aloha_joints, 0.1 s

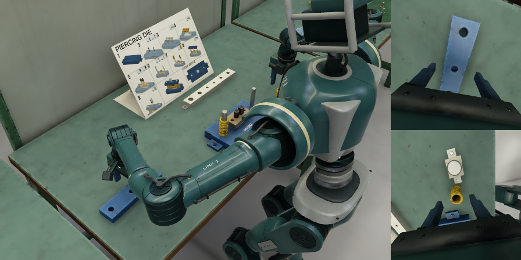R joints 77 81 -87 137 -98 85 -32, 299 -293 911, 1 0 -100, -100 2 -1, 64. L joints 76 78 -88 103 -96 79 118, 406 420 873, 0 0 -100, 100 4 0, 92. Torso joints 384. Base. Camera -256 884 1834, 47 -56 -68, -76 -65 0
[1.327, 1.362, -1.539, 1.799, -1.672, 1.380, 2.058, 0.84, 1.352, 1.412, -1.512, 2.397, -1.715, 1.487, -0.566, 0.58, 0.384, 0.000, 0.000, 0.000]

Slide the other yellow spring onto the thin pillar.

[1.327, 1.362, -1.539, 1.799, -1.672, 1.380, 2.058, 0.84, 1.303, 1.404, -1.541, 2.387, -1.783, 1.442, -0.553, 0.58, 0.384, 0.000, 0.000, 0.000]
